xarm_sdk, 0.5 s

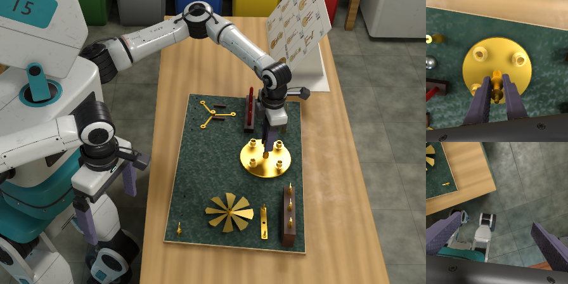R 398 -188 1197, 0 0 -100, 0 -100 0, 128. L 520 383 943, 0 0 -100, 65 -76 0, 21. Base. Camera 888 -716 2137, -31 62 -72, 88 47 2
right.set_servo_cartesian([398.0, -187.6, 1197.2, -179.9, -0.1, -0.1])
right.set_gripper_position(850)
left.set_servo_cartesian([520.4, 383.5, 942.7, -179.8, 0.0, 40.2])
left.set_gripper_position(138)
base.move(0.0, 0.0, 0.0)

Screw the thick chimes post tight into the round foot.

right.set_servo_cartesian([398.1, -187.5, 1197.1, -179.9, -0.1, -0.1])
left.set_servo_cartesian([521.0, 384.2, 942.8, -179.8, 0.0, -26.7])
left.set_gripper_position(0)
